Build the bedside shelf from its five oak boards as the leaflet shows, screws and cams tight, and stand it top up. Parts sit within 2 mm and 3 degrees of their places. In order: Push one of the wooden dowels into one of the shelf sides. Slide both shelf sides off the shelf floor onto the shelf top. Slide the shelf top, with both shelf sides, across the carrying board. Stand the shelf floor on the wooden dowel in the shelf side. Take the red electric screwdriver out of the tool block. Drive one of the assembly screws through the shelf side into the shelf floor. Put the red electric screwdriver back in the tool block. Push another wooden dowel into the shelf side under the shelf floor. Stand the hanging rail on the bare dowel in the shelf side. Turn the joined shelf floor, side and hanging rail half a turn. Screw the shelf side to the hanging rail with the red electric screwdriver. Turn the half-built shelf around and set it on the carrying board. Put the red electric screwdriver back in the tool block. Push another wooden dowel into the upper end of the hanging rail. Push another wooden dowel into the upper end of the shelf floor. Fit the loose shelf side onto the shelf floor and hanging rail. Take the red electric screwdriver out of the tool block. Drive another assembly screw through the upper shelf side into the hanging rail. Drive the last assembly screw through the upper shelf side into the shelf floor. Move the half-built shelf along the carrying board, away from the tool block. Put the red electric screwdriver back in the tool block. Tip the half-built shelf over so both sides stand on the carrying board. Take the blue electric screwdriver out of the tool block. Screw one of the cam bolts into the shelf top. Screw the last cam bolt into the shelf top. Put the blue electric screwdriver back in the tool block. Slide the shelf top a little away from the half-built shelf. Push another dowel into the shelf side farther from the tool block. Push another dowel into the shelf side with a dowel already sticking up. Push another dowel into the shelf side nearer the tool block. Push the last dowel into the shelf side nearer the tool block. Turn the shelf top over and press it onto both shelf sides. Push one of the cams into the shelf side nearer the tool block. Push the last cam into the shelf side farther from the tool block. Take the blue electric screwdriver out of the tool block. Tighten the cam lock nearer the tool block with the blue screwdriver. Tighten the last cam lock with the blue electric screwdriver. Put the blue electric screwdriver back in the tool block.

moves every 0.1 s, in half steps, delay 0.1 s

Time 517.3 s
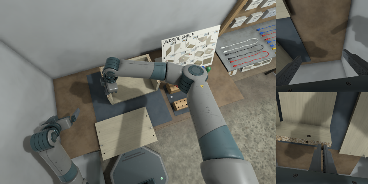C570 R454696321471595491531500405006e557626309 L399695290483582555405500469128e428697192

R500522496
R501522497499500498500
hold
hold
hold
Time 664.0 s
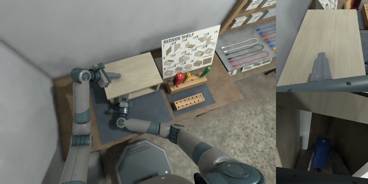C570 R485709346512488598494401488042e559704261 L473693349557574537554501416000e430685251

hold
R514500504504502503500
R503502498503498501500e500498504
R489502492e489498504
R478504489e475498500
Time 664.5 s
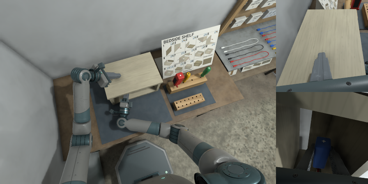C570 R485710345511487598494401487042e559704261 L473693349556574537554501416000e430685251

R473508485493500499500
R476514481484502495500
R483520478475502491500
R488524475471504489500
R492524474471502489500
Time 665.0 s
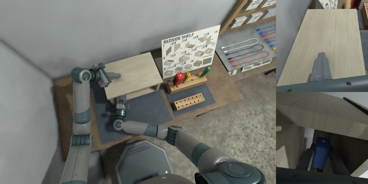C570 R480713341512499599491400500042e554705257 L473693349556574537554501416000e430685251

R495520480476502490500
R499512489484502493500
R500504496
hold
hold
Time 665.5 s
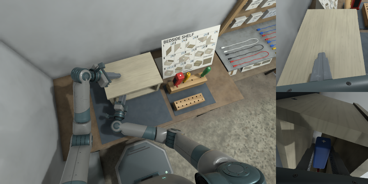C570 R479716338514510599486402512042e553706255 L473693349556574537554501416000e430685251

R510500476e510504494
R518500451e520510479
R526500416e534516458
R535496395e539520443
R540494383502500499500e547520437
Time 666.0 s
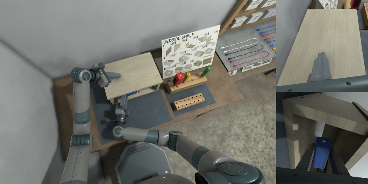C570 R483716326513510599486402512042e558708249 L473693349556574537554501416000e430685251

R545482385506498494500e556518441
R556448404515488482500e581510468
R566410430527480466500e610498500
R568386453536474450500e624486529
R561384466540476436500e622476546
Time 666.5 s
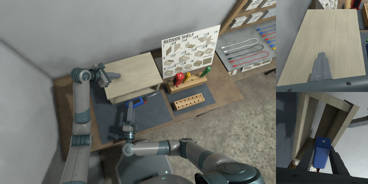C570 R495703306503497600470405498042e577710243 L473693349556574537554501416000e430685251

R545402477541480426500e607470552
R528426489539484423500e593466555
R512452498537486419500e581464553
R504470503536488418500e573462553
R500482504536490418500e570460550
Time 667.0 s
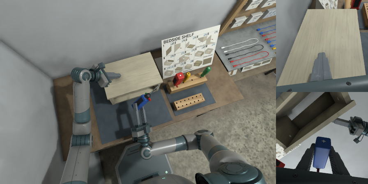C570 R501688303480474594425442468042e598702254 L473693349556574537554501416000e429685251

R498488505535490420500e569456549
R500488504535490420500e570452548
R505486504535490420500e572446547
R511484503538492421500e576442545
R515486503541494422500e576436542
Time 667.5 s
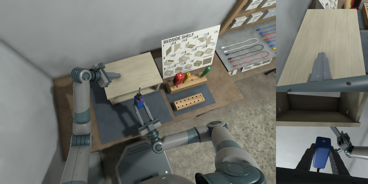C570 R502686304454469583412506454042e614692265 L473693349556574537554501416000e429685251

R521490504544494423500e576432537
R525498509544496423500e574428534
R530514513545498424500e570430527
R534532520545500424500e560434521
R536556528543504425500e548444516
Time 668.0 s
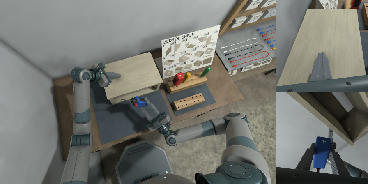C570 R507687306435476572436568464042e630676272 L473693349556574537554501416000e429685251

R539576540543508425500
R536596551539512427500
R532608558534514430500
R527598552527512441500
R521578541518510455500e490502510
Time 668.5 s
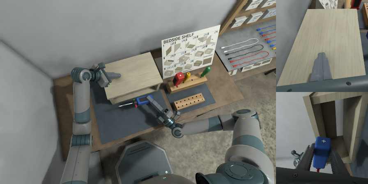C570 R515707317431492572481598493042e634671274 L473693349556574537554501416000e429685251

R512546525511506475500e492502509
hold
R500504504501502497500
hold
hold
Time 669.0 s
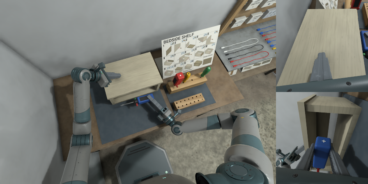C570 R517713320433496574492600498042e633671275 L473693349556574537554501416000e429685251

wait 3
R498498501501500502500
hold
R497498499
R497498499
hold
hold
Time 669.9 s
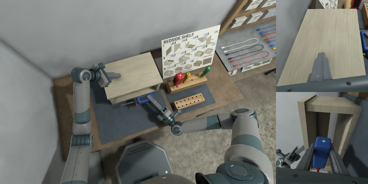C570 R516713320433496574492600498042e633671275 L473693349556574537554501416000e429685251

R489496522501500502500
R481494543504500503500
R469492568505500502500
R463494581505500502500
R459492590506500503500
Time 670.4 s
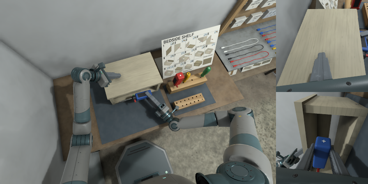C570 R512713330433494574491600501042e629672278 L473693349556574537554501416000e429685251

R459490590506500503500e453504543
R458490581508500502500e452502541
R459490569
R461490557505502502500
R464488546505502502500
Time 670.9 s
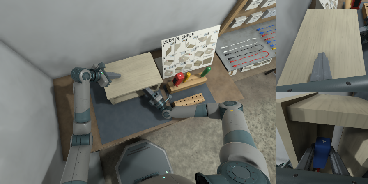C570 R503711347433489573490599506042e618673286 L473693349556574537554501416000e429685251

R477492529
R487494514
hold
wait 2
R494496497
R490496494499498503500
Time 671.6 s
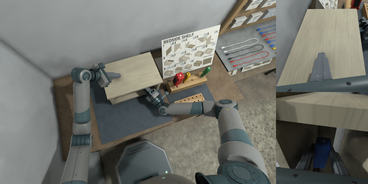C570 R500710351433487574490599508042e615674288 L473693349556574537554501416000e429685251

R490496494
hold
R497498499500500500500
hold
hold
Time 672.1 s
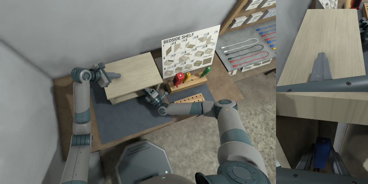C570 R498710350433487573489599507042e615675288 L473693349556574537554501416000e429685251

R498500501
R499502503
hold
hold
hold
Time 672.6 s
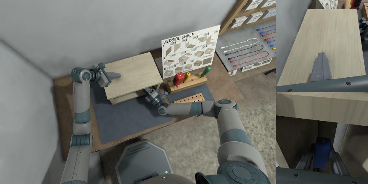C570 R498710350433488573489599507042e614675288 L473693349556574537554501416000e429685251

hold
R499496498
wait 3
R496498500
R492498498
R487498498
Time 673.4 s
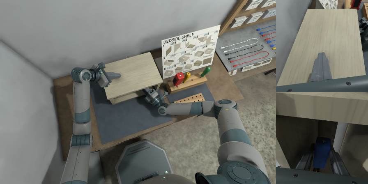C570 R498710350433488573489599507042e614675288 L473693349556574537554501416000e429685251

R489498497501498502500
R490498499
hold
R492496498500498500500
hold
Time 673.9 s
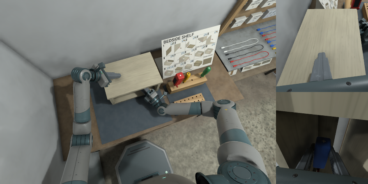C570 R497710350433487573489599507042e613675288 L473693349556575537554501416000e429685251

R489496497500496500500
R485496497
R480496497500494500500
R476496495500494500500
hold
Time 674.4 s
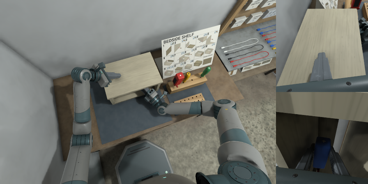C570 R497710350432487572489599507042e614675288 L473693349555575537554501416000e429685251

hold
hold
L503524498
hold
hold
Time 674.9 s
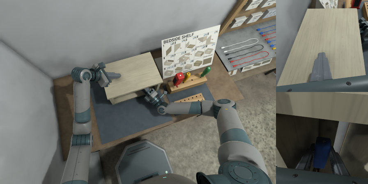C570 R497710350432486572489599509042e613675288 L473693349555575537554501416000e429685251

hold
hold
hold
hold
R489498492496500500500
R503500494496502500500
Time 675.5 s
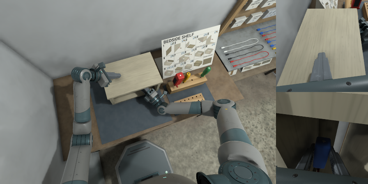C570 R497710350432486572489599509042e613675288 L473693349555575536554501416000e429685251

R515502498e513492499
R527502503498500501500e522484502
R537508500492498498500
R539514492484500495500
R534516483478500494500
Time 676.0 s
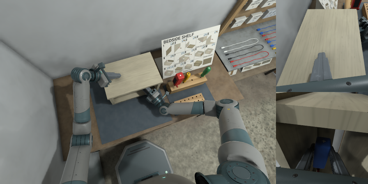C570 R502712350432492573491600503042e618672287 L473693349556574537554501416000e429685251

R525514479478500494500
R514510485485498497500
R508504493
hold
hold
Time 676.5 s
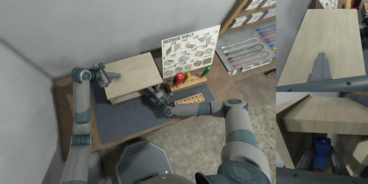C570 R506714347432501573494600492042e624669286 L473693349556574537554501416000e429685251

hold
R506498478 L498512497497500499500
R514498451 L497496495499500498500
R525498417 L496474493
R531496393e536502462 L495448496502500499500
R534494377e538502458 L494418506512504500500
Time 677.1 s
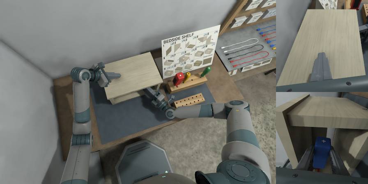C570 R509714339432502573494599492042e629670281 L472692349557574536554499416000e429684252

R538488375e537500456 L489408518523510501500
R539460402 L478416538543518499500
R541426434 L468430550559522499500
R541392468 L456448548571516499500
R542374485 L446458535575506499500
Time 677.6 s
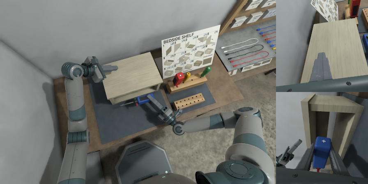C570 R518706317432502573494599492042e640664274 L469674356561562549545523414000e424682252

R543364494 L433472512577492502500
R541362495504500503500 L424480492575480506500
R540364494513496507500 L415488472569468516500
R538372486526492513500e546426488 L408488460563460522500
R535390476544484517500 L403486449553454532500
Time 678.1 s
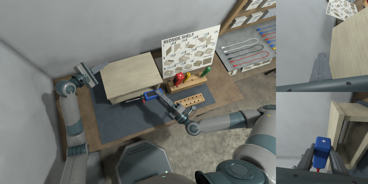C570 R527680316432500573494600493042e651649273 L455670358554534577548563439000e424694235

R529410465556476519500 L401482446544452542500
R520438454563468510500 L397474448529452552500
R514462448564462500500 L393472452515452558500
R509492451559460483500 L386474461494456559500
R509520463551458469500 L379484469475458553500
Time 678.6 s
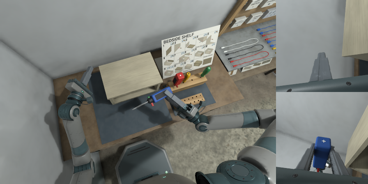C570 R534662308419467548482592534042e659636269 L432665346511520597531592478000e430705215

R515548487541460454500 L378498475456460541500
R532566507528464443500 L383512479445464529500e454450590
R564568524516474434500 L400520481445470517500e452444589
R597558526508486429500 L421520482452476509500e457448575
R628540520507500427500 L453512485470484503500
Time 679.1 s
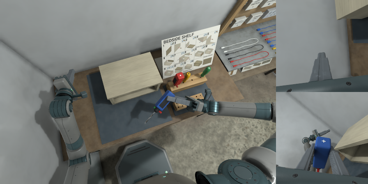C570 R541673307401494516504585553042e665619264 L408666342479549584516587453000e422696231

R648522511508512429500 L478502489485492502500
R657508510512522431500 L493500492
R657498515514528435500
R649490528520534438500
R636484545527538441500
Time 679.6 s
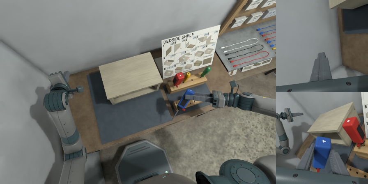C570 R574678311415543529552565555042e673591240 L404667341475557578517582445000e420694234

R617478569532540447500
R596470593537542452500
R567464618543542458500
R541458638546542463500
R515456645547536469500
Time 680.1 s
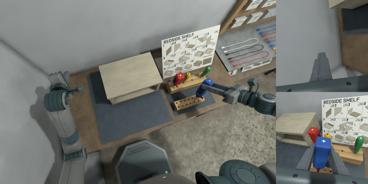C570 R597673331450557565586523545042e674588233 L404668341475557578517582445000e420694234

R501462640543532474500
R493488605531522482500
R489514566520514491500
R492520527
R492512507504502500500
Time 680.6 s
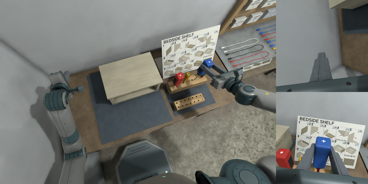C570 R598670355473544586595500530042e672601248 L404668341475557578517582445000e420694234

hold
hold
hold
hold
R498496497502500499500
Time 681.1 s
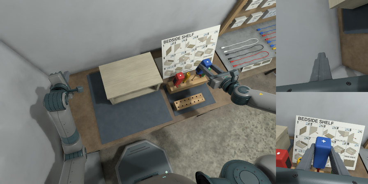C570 R597671356473543586595500530042e672602249 L404668341475557578517582445000e420694234

R500504496
R499520494
R499538494501500497500
R500552496
R500560496
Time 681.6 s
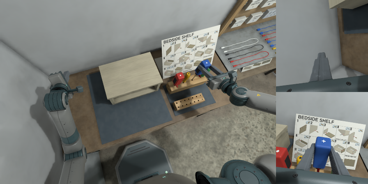C570 R597676356474543586595498530042e671604251 L404668341475557578517582445000e420694234

R498560497
R498556497
R498546497
R500532496
R500514496
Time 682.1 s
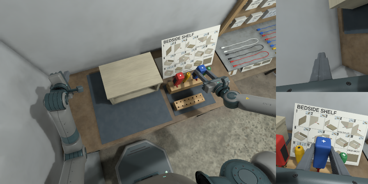C570 R597689356474543586595498530042e669609257 L404668341475557578517582445000e420694234

R500504496500500500517
hold
hold
R498500497
R498488497
